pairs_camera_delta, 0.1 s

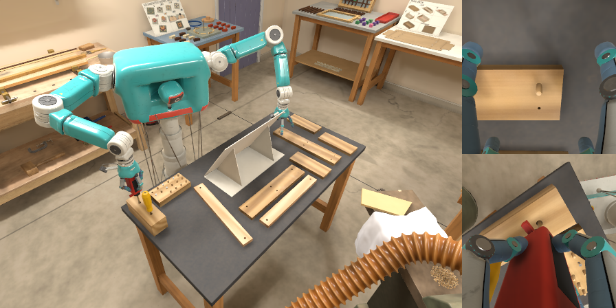R -390 126 1167, 0 76 65, 54 -55 64, 36, tips 0 -23 122, 24 0 122, 0 26 122, -25 0 122. L 284 -163 1683, 0 76 65, -100 1 -1, 126, tips 0 72 123, 73 0 123, 0 -72 123, -72 0 123. Base. Camera 1033, 1 -76 -65

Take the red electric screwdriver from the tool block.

R: position x=+1 y=-31 z=-26 rotation rx=+0.0 ry=-0.1 rz=+0.1 grip=-15 thumb thumb_x=+0 thumb_y=+32 thumb_z=-22 index index_x=-43 index_y=+0 index_z=-36 middle middle_x=+0 middle_y=-45 middle_z=-37 ring ring_x=+44 ring_y=+0 ring_z=-36 | L: position x=+0 y=+0 z=+0 thumb thumb_x=+0 thumb_y=+0 thumb_z=+0 index index_x=+0 index_y=+0 index_z=+0 middle middle_x=+0 middle_y=+0 middle_z=+0 ring ring_x=+0 ring_y=+0 ring_z=+0 | base forward=+0 left=+0 turn_left=+0.0
